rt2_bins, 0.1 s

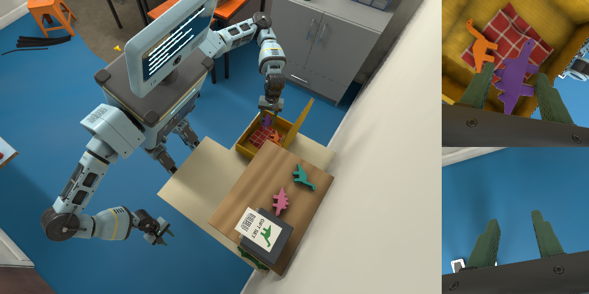R 306 -417 682, 43 1 -90, -1 -100 -1, 40. L 386 295 895, 14 -33 -93, -91 -41 0, 51. Base. Camera 639 -373 1936, -30 35 -89, 80 59 -3

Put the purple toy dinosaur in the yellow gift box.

0 128 128 128 128 128 128 163 127 131 115 128 128 128 176 128 128 128
